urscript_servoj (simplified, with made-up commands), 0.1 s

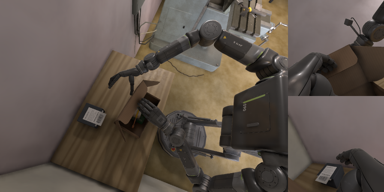R joints 89 22 -114 65 48 8 109, 656 25 216, 5 85 -53, 98 7 20, 96, tips 15 -11 123, 21 106 124, 4 106 125, -12 107 122, -28 105 102. L joints 12 25 -32 118 -15 -26 49, 502 55 200, 71 -42 -56, -56 13 -82, 72, tips 15 -3 124, 21 -91 125, 4 -90 125, -12 -93 121, -28 -92 108. Torso joints 336. Base. Camera 520 256 869, 1 -34 -94, -95 -30 10
right: servoj([1.5594, 0.3803, -1.9896, 1.1414, 0.8361, 0.1454, 1.8977])
right: rq_move(0)
right: set_thumb([0.015, -0.011, 0.123])
right: set_index([0.021, 0.106, 0.124])
right: set_middle([0.004, 0.106, 0.125])
right: set_ring([-0.012, 0.107, 0.122])
right: set_little([-0.028, 0.105, 0.102])
left: servoj([0.2162, 0.4289, -0.5630, 2.0605, -0.2632, -0.4566, 0.8509])
left: rq_move(63)
left: set_thumb([0.015, -0.003, 0.124])
left: set_index([0.021, -0.091, 0.125])
left: set_middle([0.004, -0.090, 0.125])
left: set_ring([-0.012, -0.093, 0.121])
left: set_little([-0.028, -0.092, 0.108])
set_torso([0.336])
set_base([0.000, 0.000, 0.0000])

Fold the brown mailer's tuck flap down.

right: servoj([1.5574, 0.3804, -1.9864, 1.1415, 0.8362, 0.1430, 1.8960])
right: set_thumb([0.016, -0.009, 0.123])
right: set_index([0.021, 0.105, 0.124])
right: set_ring([-0.013, 0.106, 0.122])
left: servoj([0.2221, 0.4246, -0.5647, 2.0431, -0.2608, -0.4502, 0.8519])
left: rq_move(64)
left: set_thumb([0.015, -0.004, 0.124])
left: set_ring([-0.013, -0.090, 0.121])
left: set_little([-0.028, -0.093, 0.108])
set_base([0.000, 0.000, -0.0001])
